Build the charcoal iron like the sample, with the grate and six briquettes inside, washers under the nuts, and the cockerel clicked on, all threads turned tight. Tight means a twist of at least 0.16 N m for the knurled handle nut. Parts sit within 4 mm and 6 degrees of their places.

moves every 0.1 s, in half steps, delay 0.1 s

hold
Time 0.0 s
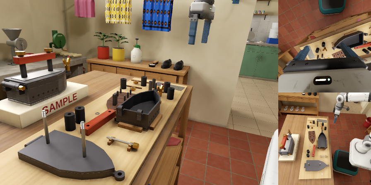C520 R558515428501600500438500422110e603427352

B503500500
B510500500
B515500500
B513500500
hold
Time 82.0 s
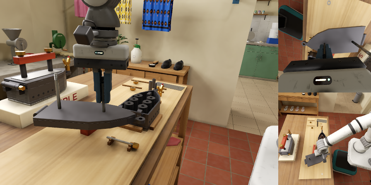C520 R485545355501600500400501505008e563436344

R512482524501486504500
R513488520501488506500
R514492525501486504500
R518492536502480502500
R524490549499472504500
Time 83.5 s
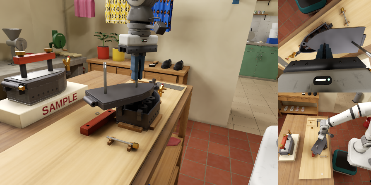C520 R505542393500600501426501433008e575432356

R532490562500462502500
R531492558500466502500
R527492553500468502500
R523496545498474502500
R519502534498480502500
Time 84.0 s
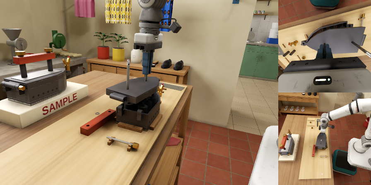C520 R513541409499600501452501412008e577433361

R511508518498488502500
R505508507
R502504500
hold
R502494498496498499500
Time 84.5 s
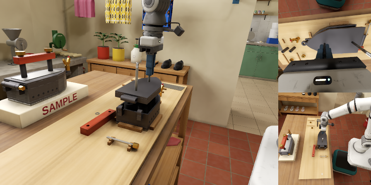C520 R515544414499600501461501408008e577434364

hold
R500494500496500501500
hold
R500494498
hold
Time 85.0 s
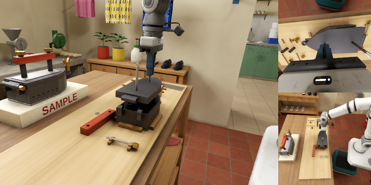C520 R515544414500600500462500408008e576434364

hold
hold
R500494498498498502500
R500496498499498504500
R500502498497498504500
R500506498
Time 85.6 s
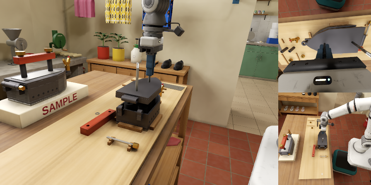C520 R515544414499600501463500407008e577434364

R500506498
R500502498
R502498498
hold
hold
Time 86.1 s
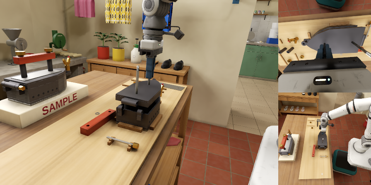C520 R515546414499600500463500407008e576434365

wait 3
R500494498
hold
hold
R500502498
R502510498498498500500
R502518500496498499500
R500518500496498499500
R500512500
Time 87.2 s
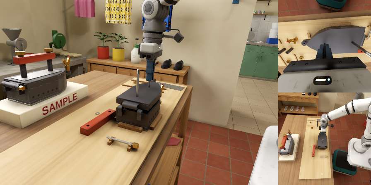C520 R516549414500600500464500407008e574435366

R500506498
hold
hold
hold
hold
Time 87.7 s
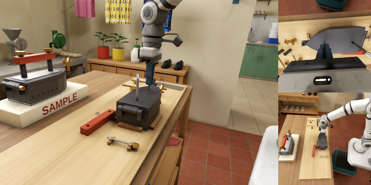C520 R515552414500600500465500407008e573436367

hold
R500500500500500500516
hold
hold
R502500498
hold
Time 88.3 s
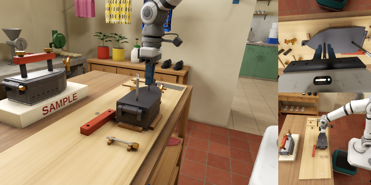C520 R515552414500600500465500407023e573436367

hold
R500500500
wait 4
R500500500
hold
hold
R500488500
R500472500
R500448500
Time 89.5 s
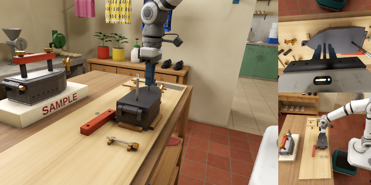C520 R516552414500600500464500407024e573436367

R500430498500500500503
R499426492
R499432484
R496452475
R495472469
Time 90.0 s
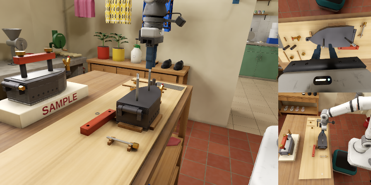C520 R515535412500600500464500407027e580432361

R494486464
R495492459
R496498451500502500500
R495502448
R493506456
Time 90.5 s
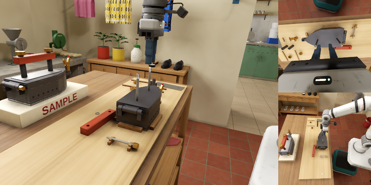C520 R514531402500600500464500407027e583430355

R494508464
R495518459
R493528446
R491544432500502500500
R489556421
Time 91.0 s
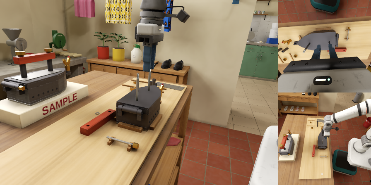C520 R512535390500600500464500407027e583429352

R488566415498502500500
R488568417
R490570419500502502500
R490568419500502502500
R491564425
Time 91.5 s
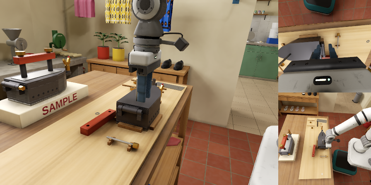C520 R509552369500600500462501408027e576431348

R491558434498502500500
R495550448
R494542462
R497530479
R499520492500500500500
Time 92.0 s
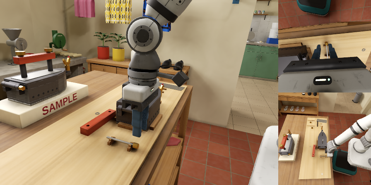C520 R507566353501600500461500408027e565435344

R500510498
hold
hold
hold
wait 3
R500510500
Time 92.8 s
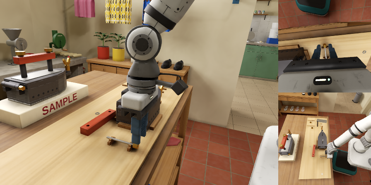C520 R507569352501600500461500408027e563436344

R500520500500498500500
R500528500
R500528500500498500500
R500522500
R500516500
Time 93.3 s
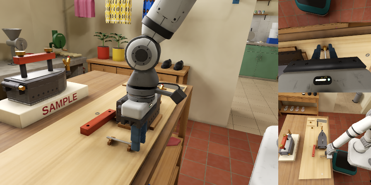C520 R507575352501600500462500408027e559438345

R500508500
hold
hold
R500500500500500500483
hold
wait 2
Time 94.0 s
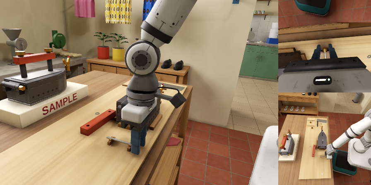C520 R507577352501600500462500408024e557439345

hold
hold
hold
R500498500500500500496
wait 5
R500486500500500500504
R504472503
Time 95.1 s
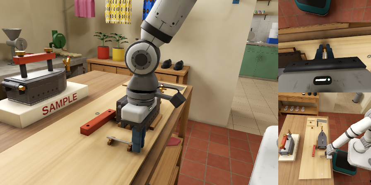C520 R507576352501600500462500408012e557439345

R517454507
R534442516
R552436525
R566438532500500500500
R566452532
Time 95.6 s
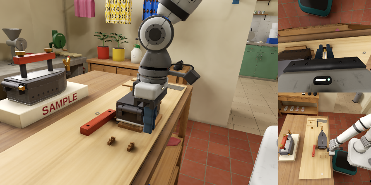C520 R515563356500600500462500408012e571433345

R556470528
R543486522
R533494518
R532504516
R530510515
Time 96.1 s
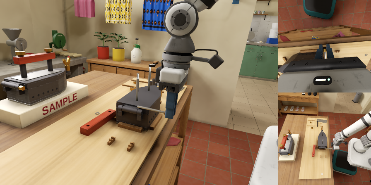C520 R528557362500600500462500408012e586428345

R523518510
R515522507
R508522503
R502518502
R500510500
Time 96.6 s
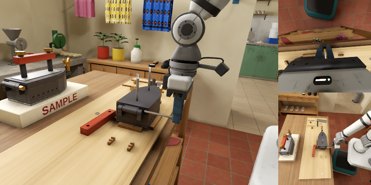C520 R532562364500600500462500408012e585428346

R500504500
hold
hold
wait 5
R496500501
R491500505
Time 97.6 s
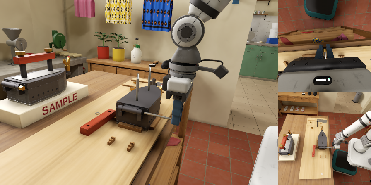C520 R532563365500600500462500408012e583428347

R487500506
R489500504
R493500503
hold
hold
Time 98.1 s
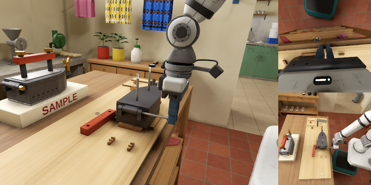C520 R530563366500600500462500408012e582429347

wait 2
R491498503
R483498507
R480500509
R485500507
hold
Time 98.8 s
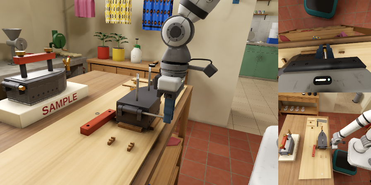C520 R527563367501600500462500408012e580430348

hold
R500500500
hold
R498500500
R491500505
R483500507
R474500512
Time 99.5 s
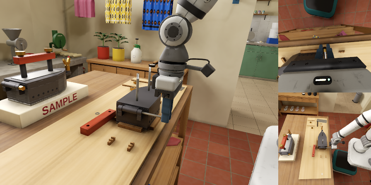C520 R525563367500600500462500408012e578430349

R467498513
R467498513
R472500511
R478500508
R487498506
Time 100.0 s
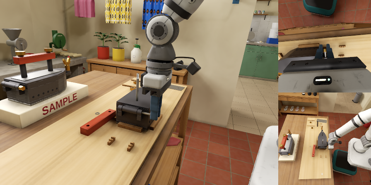C520 R517563370501600500462500408012e573432351

R493498503
hold
hold
hold
R500500500500500500510
R500500500500500500508
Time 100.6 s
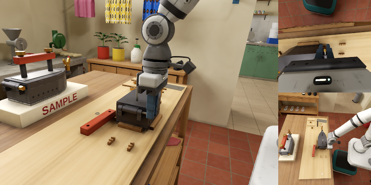C520 R516563371500600500462500408012e572433351

hold
hold
R504500499
R513500494
R516500489
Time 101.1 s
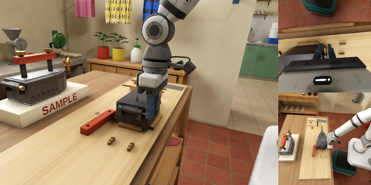C520 R516563371500600500462500408020e572433351

R509498481
R497500481
R488500486
R483500493
R482500501
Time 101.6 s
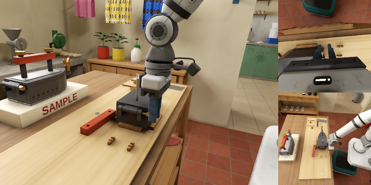C520 R517563367500600500462500408020e573432349

R483500507
R485500507
R489498504
hold
R496498501
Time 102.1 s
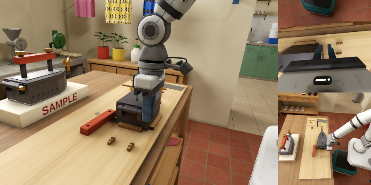C520 R513563368501600500462500408020e570433350

hold
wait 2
R502494500
R507486497
R506464499
R505446505500500500540
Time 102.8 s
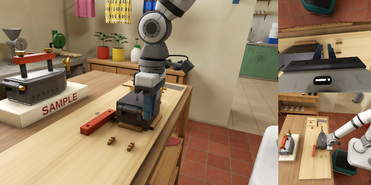C520 R514561368501600500462500408020e572433350

R509448528500500500540
R515464555500502500540
R521484581500502500540
R526498598500502500535
R529504604
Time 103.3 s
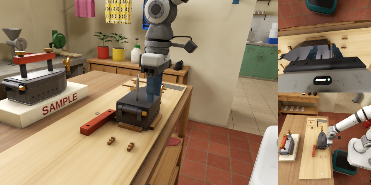C520 R517552381500600500461500408054e580430351

R530504607502504500500
R528504606
R528504608502504498500
R528504608
R528504608500502498500
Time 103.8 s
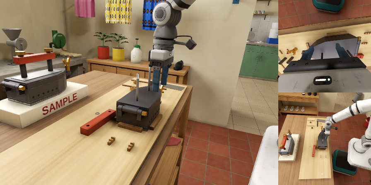C520 R525553409500600500458500409076e579432362

R530504607500504500500
R530506607
R528506606502502500500
R527508604502502498500
R526510598502504498500
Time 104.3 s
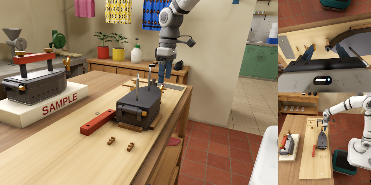C520 R533554437500600499456499410076e578438377

R524512587
R519512568502502500500
R515512553
R511510540
R508510536500502500500
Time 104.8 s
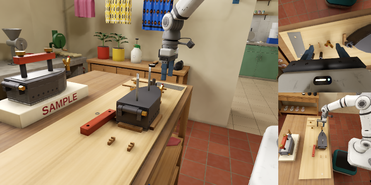C520 R538557456500600500454500411076e577445389

R512514547
R517520566500502500500
R524526585
R526528596502502500500
R525528594502504500500
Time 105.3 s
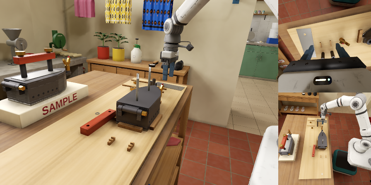C520 R542562472500600499453499412076e577453400

R522526583
R519526566500502500500
R514524549
R507522530
R502516513
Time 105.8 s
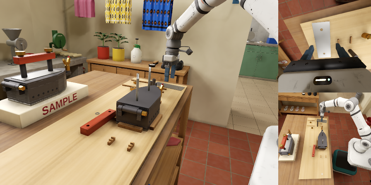C520 R547569490500600499451499413076e578466413

R502508502
hold
R500500500
hold
hold
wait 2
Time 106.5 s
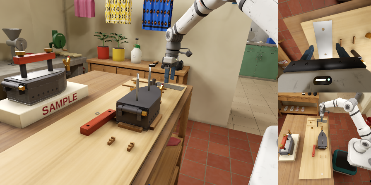C520 R547571491500600499451500413076e578468415

R502510500
R502522500
R500530502
R500530502
R500524500
R500516500
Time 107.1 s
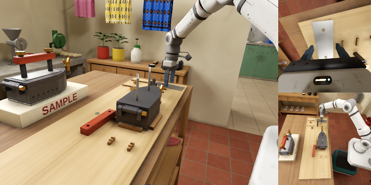C520 R547576491500600499451500413076e577471416

R500508500
hold
R500502500500500500484
hold
hold
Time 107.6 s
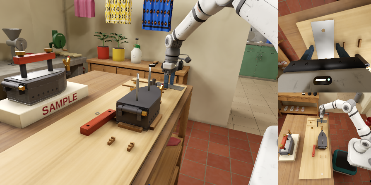C520 R547579491500600500451500413076e577472417

hold
hold
hold
R500500498500500500495
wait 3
R500488500
R500472500
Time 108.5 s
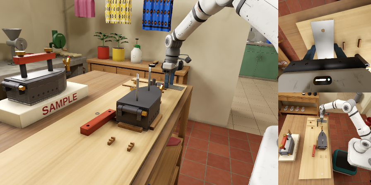C520 R547578491500600500451500413063e577472417

R499444496500502500500
R496426489500506500500
R488424465500516500500
R477434443500526500500
R468442426500532500500
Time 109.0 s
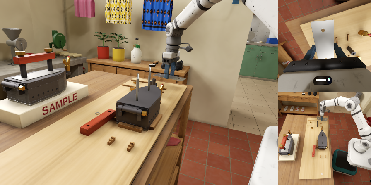C520 R546563487500600500444500417063e578464411

R467448419500536500500
R468452417498538500500
R465454419498538500500
R465454419498538500500
R466452417500538500500
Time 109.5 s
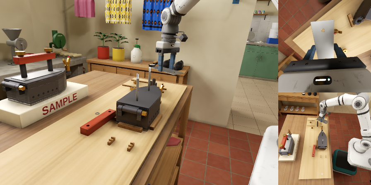C520 R537550466501600500420501440063e577449395

R468452417500538502500
R467452419500536502500
R470458426498534500500
R473462434498530500500
R477470447498526500500
